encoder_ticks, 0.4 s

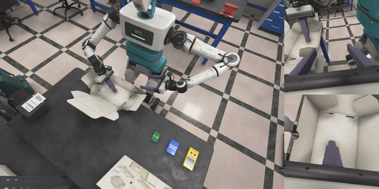R joints 45 27 -48 107 -111 90 -29, 424 -19 19, 1 48 -88, 100 -1 1, 0. L joints 51 92 -79 130 -33 43 -95, 282 151 88, 2 -90 -44, -100 -1 -1, 100. Torso joints 347. Base. Camera 809 375 847, -48 -22 -85, -50 86 6
2557,2353,1507,3271,784,3068,1715,0,2633,3094,1147,3525,1671,2543,964,100,347,0,0,2048

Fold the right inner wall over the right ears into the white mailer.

2551,2351,1499,3260,775,3064,1710,0,2873,2890,1246,3497,1315,2756,1544,116,345,0,0,2048
